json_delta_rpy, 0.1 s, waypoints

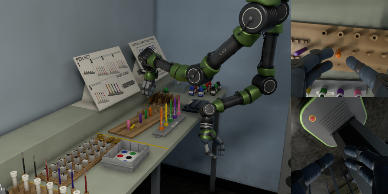R 250 43 735, -50 -6 -87, -44 -84 32, 17, tips 0 -18 145, 12 16 147, -12 16 147. L 679 -19 988, 12 6 -99, -11 -99 -8, 20, tips 0 19 146, 12 -18 147, -12 -18 147. Base. Camera -114 1621 1545, 42 -86 -30, -90 -44 0

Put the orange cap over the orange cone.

{"right": {"position": {"x": -0.1, "y": 0.1, "z": -0.1}, "rotation": {"roll": -0.4, "pitch": 0.1, "yaw": -0.4}, "index": {"index_x": 0.0, "index_y": -0.1, "index_z": 0.0}, "middle": {"middle_x": 0.0, "middle_y": -0.1, "middle_z": -0.5}}, "left": {"position": {"x": -15.8, "y": 3.8, "z": -45.1}, "rotation": {"roll": -3.5, "pitch": 6.8, "yaw": -0.2}, "thumb": {"thumb_x": 0.0, "thumb_y": 0.4, "thumb_z": -0.1}, "middle": {"middle_x": 0.0, "middle_y": -0.3, "middle_z": 0.1}}, "base": {"forward": 0.1, "left": 0.5, "turn_left": 0.0}}
